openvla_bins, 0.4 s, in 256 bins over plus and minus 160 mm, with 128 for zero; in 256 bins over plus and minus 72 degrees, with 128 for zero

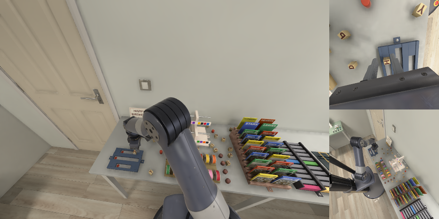R -168 246 706, 0 76 65, 1 65 -76, 35. Base. Camera 729, 0 -76 -65

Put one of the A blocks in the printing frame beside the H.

214 125 130 127 99 102 80 128 128 128
